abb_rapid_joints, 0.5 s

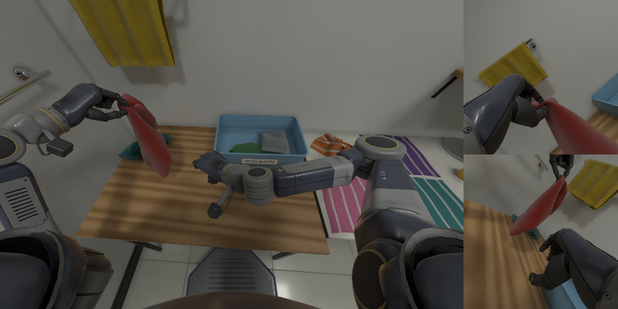R joints 25 75 -104 123 12 -54 73, 379 97 162, 28 33 -90, 58 69 43, 32, tips 15 14 124, 15 79 125, 6 44 74, -10 40 66, -21 39 60. L joints 77 47 -38 115 80 -67 -17, 483 312 346, 64 -27 -72, -66 29 -70, 0, tips 16 -39 123, 16 -57 124, 6 -45 62, -10 -43 56, -22 -42 51. Torso joints 502. Base. Head 0 52. Camera 108 1 616, 61 0 -79, 0 -100 0
T_ROB_R: MoveAbsJ [25.2,75.1,-104.0,122.9,11.7,-53.9,72.6], vmax, fine, tool0;
T_ROB_R: g_MoveTo 32.0;
T_ROB_R: Set_thumb [14.9,14.3,124.3];
T_ROB_R: Set_index [15.2,79.0,125.4];
T_ROB_R: Set_middle [6.5,43.6,74.2];
T_ROB_R: Set_ring [-9.9,40.1,66.1];
T_ROB_R: Set_little [-21.5,39.4,59.5];
T_ROB_L: MoveAbsJ [77.2,46.9,-37.9,115.5,80.3,-67.4,-17.4], vmax, fine, tool0;
T_ROB_L: g_MoveTo 0.0;
T_ROB_L: Set_thumb [16.0,-38.9,122.6];
T_ROB_L: Set_index [16.1,-57.0,124.2];
T_ROB_L: Set_middle [6.4,-44.8,62.4];
T_ROB_L: Set_ring [-10.1,-42.9,55.8];
T_ROB_L: Set_little [-21.8,-41.6,51.0];
Set_torso [502.0];
Set_base [0.0,0.0,0.0];
Set_head [0.0,52.0];

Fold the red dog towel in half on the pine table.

T_ROB_R: MoveAbsJ [29.4,75.8,-100.7,120.7,20.9,-47.0,73.5], vmax, fine, tool0;
T_ROB_R: g_MoveTo 33.2;
T_ROB_R: Set_thumb [14.9,13.3,124.3];
T_ROB_R: Set_index [15.3,79.2,125.4];
T_ROB_R: Set_middle [6.5,43.6,74.3];
T_ROB_R: Set_ring [-9.9,40.2,65.6];
T_ROB_R: Set_little [-21.7,39.6,58.9];
T_ROB_L: MoveAbsJ [77.3,47.0,-37.1,114.4,85.9,-69.6,-20.9], vmax, fine, tool0;
T_ROB_L: Set_thumb [15.8,-46.0,120.1];
T_ROB_L: Set_index [17.1,-48.2,121.0];
T_ROB_L: Set_middle [6.3,-44.2,63.3];
T_ROB_L: Set_ring [-10.2,-43.2,55.4];
T_ROB_L: Set_little [-21.1,-40.9,51.3];
Set_base [0.2,-0.1,0.0];
